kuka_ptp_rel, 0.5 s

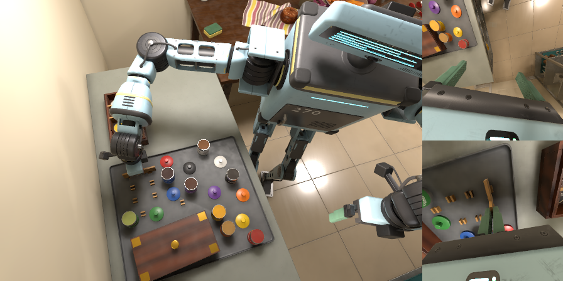R joints 110 93 -107 95 -92 76 66, 348 -605 60, -1 -1 -100, -90 -44 1, 5. L joints 124 10 -76 76 -77 109 -110, 480 21 356, 0 -1 -100, 0 100 -1, 110. Torso joints 474. Base. Camera 633 -360 946, -45 0 -89, -15 99 8

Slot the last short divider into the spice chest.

R: PTP_REL {A1 6.42, A2 3.45, A3 3.91, A4 2.30, A5 -0.13, A6 10.42, A7 -1.22}
R: GRIP(0.0)
L: PTP_REL {A1 -0.11, A2 0.05, A3 0.01, A4 0.14, A5 -0.01, A6 -0.03, A7 0.08}
